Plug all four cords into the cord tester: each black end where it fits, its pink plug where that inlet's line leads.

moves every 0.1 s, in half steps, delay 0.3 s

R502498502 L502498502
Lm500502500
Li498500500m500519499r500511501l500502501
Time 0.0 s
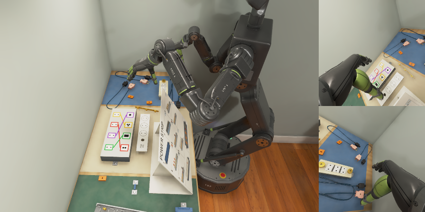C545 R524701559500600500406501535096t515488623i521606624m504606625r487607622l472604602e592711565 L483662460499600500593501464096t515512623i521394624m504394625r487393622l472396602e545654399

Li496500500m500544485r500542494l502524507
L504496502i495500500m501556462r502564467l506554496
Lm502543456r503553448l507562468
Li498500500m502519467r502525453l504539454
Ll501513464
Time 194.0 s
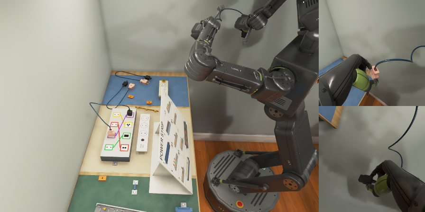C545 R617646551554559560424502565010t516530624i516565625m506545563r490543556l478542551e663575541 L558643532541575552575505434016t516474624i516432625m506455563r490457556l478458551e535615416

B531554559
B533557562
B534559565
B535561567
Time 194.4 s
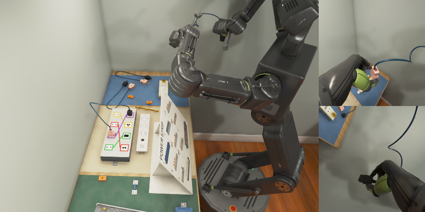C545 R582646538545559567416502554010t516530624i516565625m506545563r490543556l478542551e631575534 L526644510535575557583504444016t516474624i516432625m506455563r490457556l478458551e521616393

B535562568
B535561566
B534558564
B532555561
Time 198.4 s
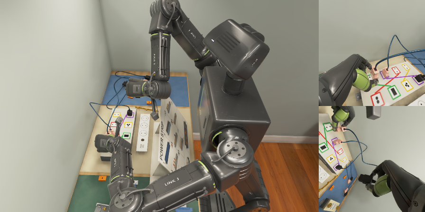C545 R477666443502559581400502501010t517530623i516565625m506545563r490543556l478542551e507582459 L443715412507575566600498492016t516474624i516432625m506455563r490457556l478458551e485656309

hold
L502498500
hold
hold
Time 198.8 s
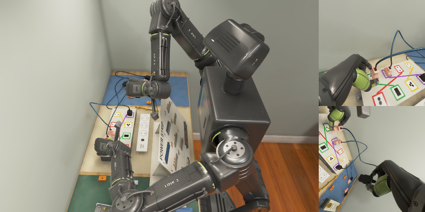C545 R477666443502559581400502501010t516530623i516565625m506545563r490543556l478542551e507582459 L442719412507575566600498492016t517474624i516432625m506455563r490457556l478458551e486659310

L502496500
R504498498 L500496500
hold
R502498500
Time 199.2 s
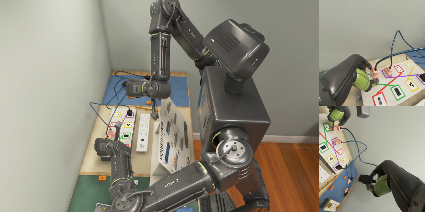C545 R477666443502559581400502501010t515530623i516565625m506545563r490543556l478542551e507582459 L442719412506575566600498492016t517474624i516432625m506455563r490457556l478458551e486659310

hold
hold
L502502500500500504500
L500506500500502506500
L498512500500502508500
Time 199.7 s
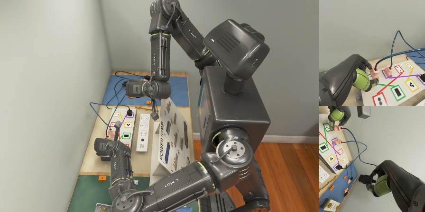C545 R477666443502559581400502501010t515530623i516565625m506545563r490543556l478542551e507582458 L441719412506575566600498492016t517474624i516432625m506455563r490457556l478458551e486659310

L496514500501502510500
L498512500501500510500
L498508498500500508500
Lt503461483
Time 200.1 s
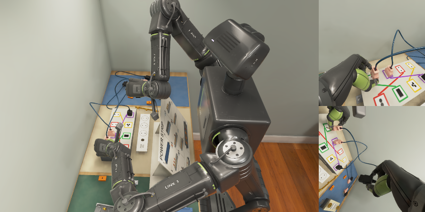C545 R477666443502559581400502501010t515530623i516565625m506545563r490543556l478542551e507582458 L441721412504575566600503491016t517474624i516432625m506455563r490457556l478458551e487662310

L500500500500500502500
hold
hold
hold
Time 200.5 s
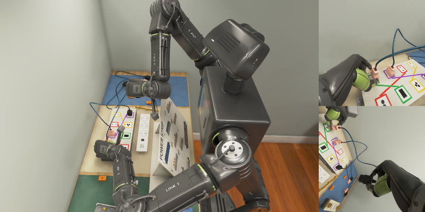C545 R477666443502559581400502501010t515530623i516565625m506545563r490543556l478542551e507582458 L440723412500575566599507491016t517474624i516432625m506455563r490457556l478458551e488666309

hold
hold
L504498502
hold
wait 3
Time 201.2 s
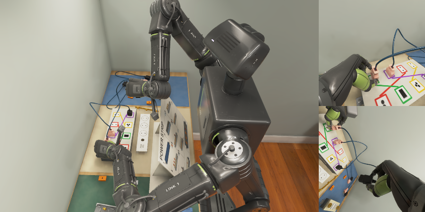C545 R477666443502559581400502501010t515530623i516565625m506545563r490543556l478542551e507582458 L440723412500575566599508491016t516474624i516432625m506455563r490457556l478458551e488666309

L500498500
L498498500502498498500
L498498500502496498500e496494504
Le496494504
L502500502
L504504502
L502506500
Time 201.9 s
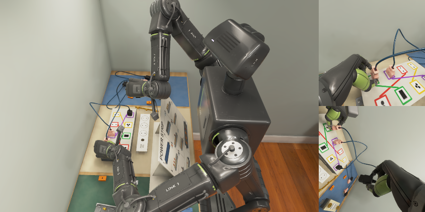C545 R477666443502559581400502501010t515530623i516565625m506545563r490543556l478542551e507582458 L439723412500574567600507493016t516474624i516432625m506455563r490457556l478458551e488666310

Rt505536483 L502508500
L502508500
L502506500
L502506500
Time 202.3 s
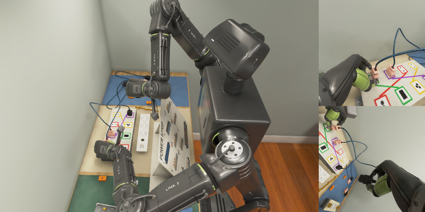C545 R477666443502559581400502501010t515530623i516565625m506545563r490543556l478542551e507582458 L439724412500574567600507493016t516474624i516432625m506455563r490457556l478458551e488667310

L502510500
L502510500
L502498500
hold
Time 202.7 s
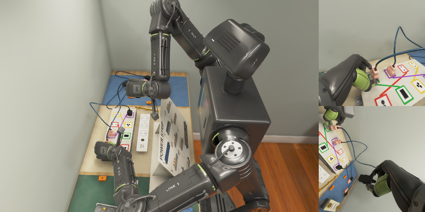C545 R477666443502559581400502501010t516530623i516565625m506545563r490543556l478542551e507582458 L439725412500574567600507493016t516474624i516432625m506455563r490457556l478458551e488668310

hold
hold
hold
hold
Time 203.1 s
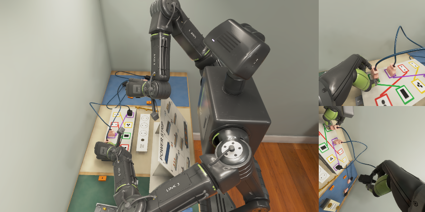C545 R477666443502559581400502501010t516530623i516565625m506545563r490543556l478542551e507582458 L439726412500574567600507493016t516474624i516432625m506455563r490457556l478458551e488668310

L502498502494500500500
L502496502486500501500t503468488i505533486
L502496502476498501500t502475492i504527490
L502496502468498504500t501479494i503523493
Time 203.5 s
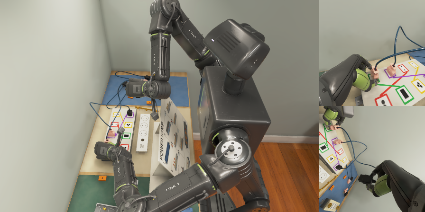C545 R477666443502559581400502501010t516530623i516565625m506545563r490543556l478542551e507582458 L439726412500575567600506493016t516474624i516432625m506455563r490457556l478458551e488668310

L502496504464498502500t501481495i502520494
L502496504466498502500t500483496i500518495e475456548
L502498502472498502500t500485496i501516495
L502500500480498501500t500486497i501514496
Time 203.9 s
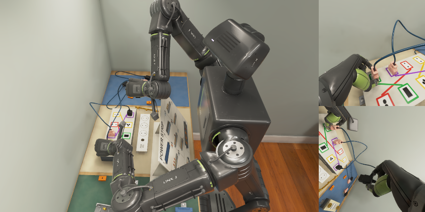C545 R477666443502559581400502501010t516530623i516565625m506545563r490543556l478542551e507582458 L439725412498586552599507493017t517475624i517432625m506455563r490457556l478458551e484662315

L502500500488500501500
Lt499487497i501513497
Lt500487497i502512497
L502500498
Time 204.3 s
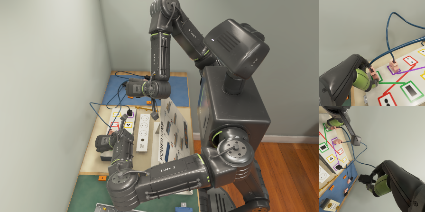C545 R477666443502559580400502501010t516530623i516565625m506545563r490543556l478542551e507582458 L439725412496593536600506493018t516476624i515432625m506455563r490457556l478458551e481655323

Lt500484496i502515496m500500501l500500501
L500500502496500498500t501472491i504526490m500501501r500501501
L500502504490502497500t502463486i505534485e493486522
L502510502492504498500i505535484
L502518498496504498500t502463485r499499499
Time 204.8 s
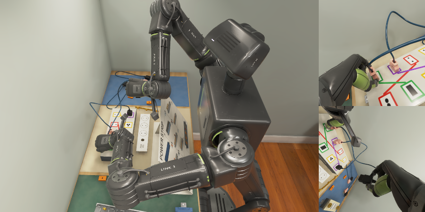C545 R477666443502559580400502501010t516530623i516565625m506545563r490543556l478542551e507582458 L439725412497594534599506492018t517476624i516432625m506455563r490457556l478458551e480654324

L504526496m500499499l501500499
L504526496498504498500
L506530494498504498500
L506536494498504498500e500514508
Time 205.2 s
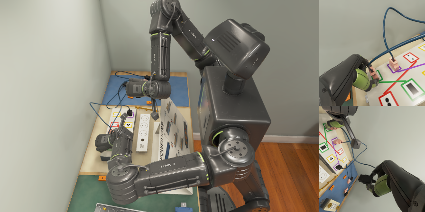C545 R477666443502559580400502501010t516530623i516565625m506545563r490543556l478542551e507582458 L439727412499596530599505490016t518475624i517433625m506456564r490458557l478458552e480653326

L504534496
hold
hold
L504516500500500498500t499481495i501519495
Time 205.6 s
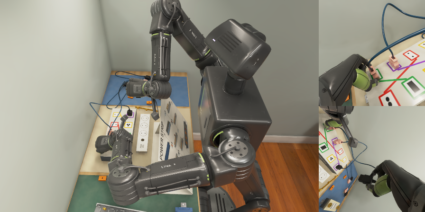C545 R478666443502559581400502501010t516530623i516565625m506545563r490543556l478542551e507582458 L439729412499596530599505488016t520475624i517432625m506455563r489457556l478458551e480654326

L502506502500500500500t499500500i500501500
L502500504t500502500i500498500
L502496502t501504500i501496500
L504492504502500500500t499507500i500492500m500501503r500501502l500501501
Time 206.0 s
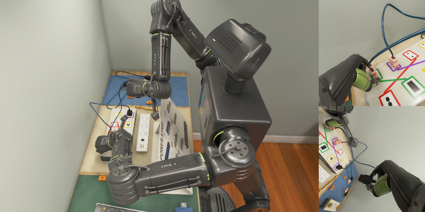C545 R477666443502559581400502501010t516530623i516565625m506545563r490543556l478542551e507582458 L439729412499595530599505487017t520475624i517432625m506455563r489457556l478458551e480653326

L504490502t497507500i499491500m500501506r500500504l500502505
L500476494t496505500i498495500r500501504l500501504
L495458484t496501500m500500506r501503504l501502504
L492440474m500500505r501503504l501501504e501456476
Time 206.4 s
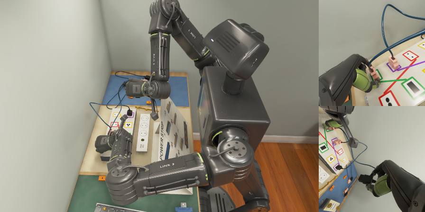C545 R477667443502559580400502501010t516530623i516565625m506545563r490543556l478542551e507582458 L439728412499595530599504488026t520481624i517426625m506455564r490457557l478459551e480653326

L492426466m500501505r500501504l501501504e504444466
R502500498e498502498 L495408454r500499504l500499503e511432453
L503398446r500500502l500500502e520426439
R502500498 L510394437500498500500r500500502e528426436
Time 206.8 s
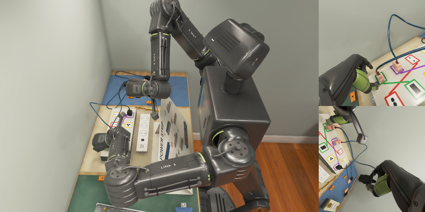C545 R477666443502559580400502501010t516530623i516565625m506545563r490543556l478542551e507582458 L438719408499595530599505488030t515484624i515423625m506456572r490460562l479461557e480648322

R500500498 L516398433e538432430
R500502498 L524404428e546440429
R500502496 L529408424500500498500e555446424
R498502496 L535410422500498498500
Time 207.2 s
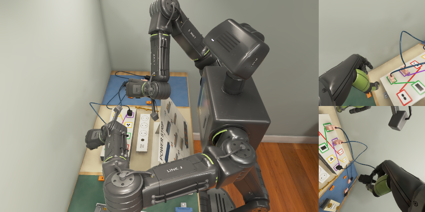C545 R477667442502559581400502501010t516530623i516565625m506545563r490543556l478542551e507582458 L439698396499595531599505489029t515484624i515423625m506457574r490460566l478461560e484633310

R498504496 L539414421
R498506496 L543420419
R498506494 L547424417500498498500
R498508494 L551428417
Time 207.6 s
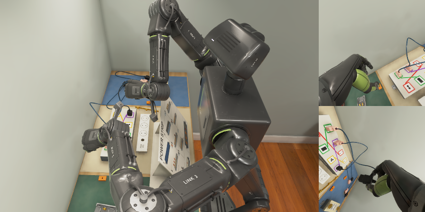C545 R476668441502559581400502501010t516530623i516565625m506545563r490543556l478542551e506583457 L445678380499595531599505490029t515484624i515423625m506457574r490460566l478461560e496621294

R496510494498500502500 L555430416e592502436
R494512492 L559434414500498498500
R491516491 L561436414
R487522487e471530488 L565440414500498498500
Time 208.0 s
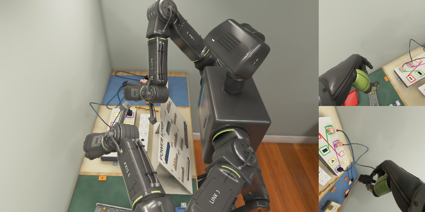C545 R475670440502559581400502501010t516530623i516565625m506545563r490543556l478542551e504584455 L455663362498595531599505491029t515484624i515423625m506457574r490460566l478461560e513618278

R481532481e459546490 L563446418
R470558470498502502500e450562471 L552458435
R460582462496502504500e447576453 L539472454
R456598465e442600461 L520486475
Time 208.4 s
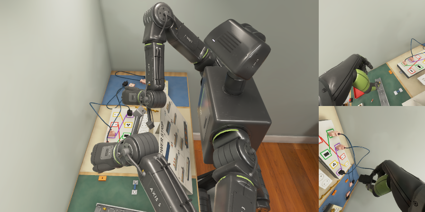C545 R473674437501560580400501501010t516530623i516565625m506545563r490543556l478542551e501588453 L468650343498595532600504492029t515484624i515423625m506457574r490460566l478461560e534624266

R458604472498500504500e441620484 L507494492
R467608488e450626497
R478606501498500502500e464614504 L502496504500498500500
R489590513498500502500
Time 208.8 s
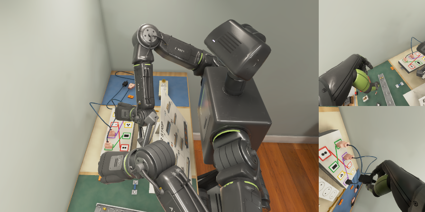C545 R464692429501561579400500502010t516530623i516565625m506545563r490543556l478542551e489604446 L475645334499595531600504492029t515484624i515423625m506457574r490460566l478461560e544631262

R497570518e489566509 L504498502500500500500
R501548518498500502500e493554518
R503532516e495540520
R501514510
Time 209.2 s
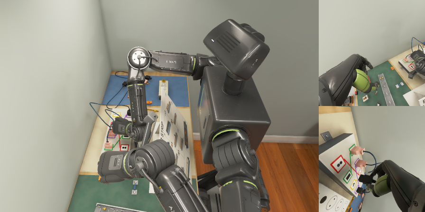C545 R459713429501561579400498502010t516530623i516565625m506545563r490543556l478542551e481628446 L475645334499595531600504493029t515484624i515423625m506457574r490460566l478461560e544631262

hold
R502500502
hold
hold
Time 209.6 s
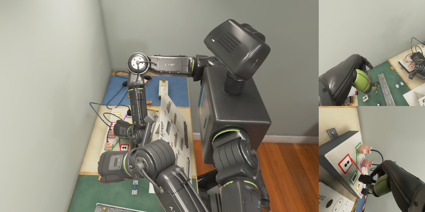C545 R459719431501562579400498502010t516530623i516565625m506545563r490543556l478542551e480636449 L475645334499595531600504493029t515484624i515423625m506457574r490460566l478461560e544631262

hold
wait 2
R502506502500498500500
R504512502
R506516502500496500500
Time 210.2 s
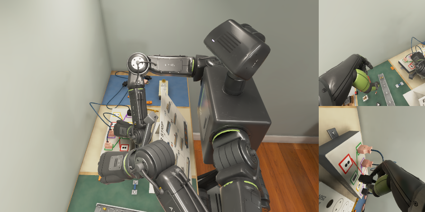C545 R459720431501562579400498502010t516530623i516565625m506545563r490543556l478542551e480636449 L475645334499595531600504493029t515484624i515423625m506457574r490460566l478461560e544631262

R506514504e498516508
Re499518510
hold
hold
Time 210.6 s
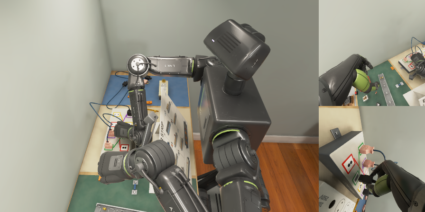C545 R460722431499562579400498501010t516530623i516565625m506545563r490543556l478542551e480638448 L475645334499595531600504493029t515484624i515423625m506457574r490460566l478461560e544631262

R502498500
hold
R504498500498498500500
R504500500496498498500
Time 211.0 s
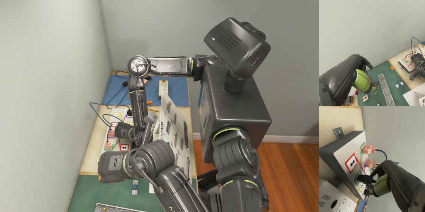C545 R460723432499562579400498500010t516530623i516565625m506545563r490543556l478542551e480640450 L475645334499595531600504493029t515484624i515423625m506457574r490460566l478461560e544630262

hold
hold
R502502502
R502506502
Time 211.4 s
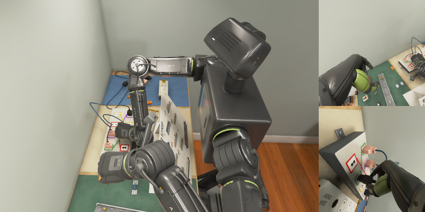C545 R460723431499563578400499499010t516530623i516565625m506545563r490543556l478542551e480640450 L475645334499595531600504493029t515484624i515423625m506457574r490460566l478461560e544630262

R502508502
R502508502e500516506
R502508502e501522512
R502508502e501522512
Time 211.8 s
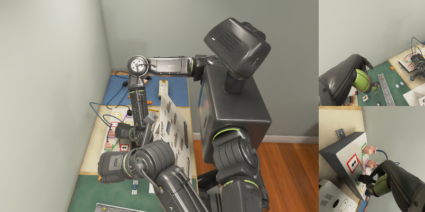C545 R460724431499563578400499499010t516530623i516565625m506545563r490543556l478542551e480640450 L475645334499595531600504493029t515484624i515423625m506457574r490460566l478461560e544630262

R502510502
R502496502t506535484i507462480e500494496
Re500490496
hold
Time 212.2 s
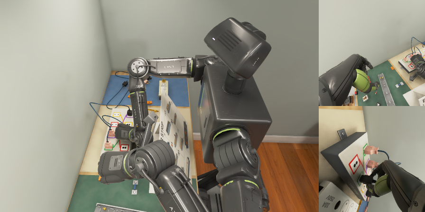C545 R460726431499563578400499499010t515530623i515565625m506545563r490543556l478542551e480644452 L475645334499595531600504493029t515484624i515423625m506457574r490460566l478461560e544630262

hold
R504500502
hold
hold
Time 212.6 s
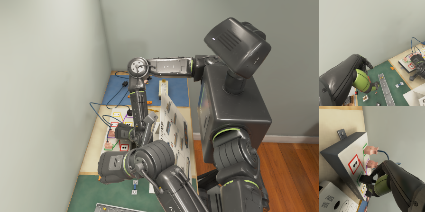C545 R460725431499563578400499499010t515530623i516565625m506545563r490543556l478542551e480643452 L475645334499595531600504493029t515484624i515423625m506457574r490460566l478461560e544630262

hold
R502500502494500500500t505533486i506465483
R504498502486500501500t504525491i504472488
R504496504478500499500t504520493i504477491
R502496504474500500500t503517495i502480493e505500552
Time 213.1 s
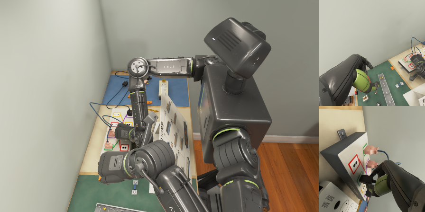C545 R460725431499563578400499499010t515530623i516565625m506545563r490543556l478542551e480643452 L475645334499595531600504493029t515484624i515423625m506457574r490460566l478461560e544630262

R504498504470500498500t501514496i498482493e510510566
R502496504470498500500t501513497i499484495
R502496506470498500500t500515496i501485496
R502496504470500500500t500515496i502487497
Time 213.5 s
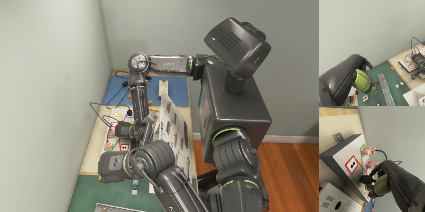C545 R460725431499573569400498500011t517529624i518565625m506545563r490543556l478542551e481642459 L475645334499595531600504493029t515484624i515423625m506457574r490460566l478461560e544630262

R500496506470500500500t500514497i502488497
R500496506470500500500
R502496504476500501500
R502496504482500501500
